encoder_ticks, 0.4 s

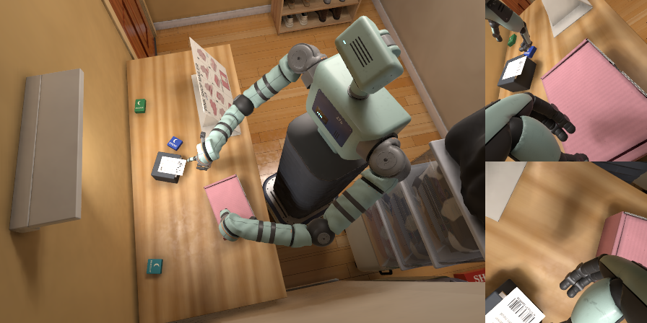R joints 46 18 -26 80 69 -135 -59, 554 -196 166, 63 -52 -58, -45 36 -82, 44, tips 13 11 104, 18 68 105, 3 68 105. L joints 59 26 -44 63 101 -95 -20, 537 95 143, -2 24 -97, -10 97 24, 26, tips 13 -20 104, 18 -59 105, 3 -59 105. Torso joints 389. Base. Camera 575 314 1300, -17 -34 -93, -87 49 -2
2573,2248,1750,2964,2839,517,1375,44,13,11,104,18,68,105,3,68,105,2717,2339,1550,2767,3201,969,1826,26,13,-20,104,18,-59,105,3,-59,105,389,0,0,2048

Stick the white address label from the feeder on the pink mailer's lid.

2555,2262,1701,2933,2745,647,1316,36,13,16,104,18,63,105,3,62,105,2717,2339,1550,2767,3201,969,1826,27,13,-20,104,18,-58,105,3,-59,105,389,0,0,2048
